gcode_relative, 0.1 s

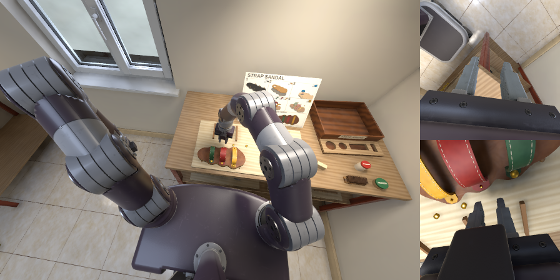R 467 -2 75, 0 0 -100, 13 99 0, 24. L 253 402 165, 1 1 -100, 84 54 1, 38. Base. Camera 9 12 842, 50 7 -86, 14 -99 0

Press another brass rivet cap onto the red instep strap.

T1 G91 G1 X3.2 Y-14.9 Z-2.5 A0.4 B0.3 C-1.0 S24.2
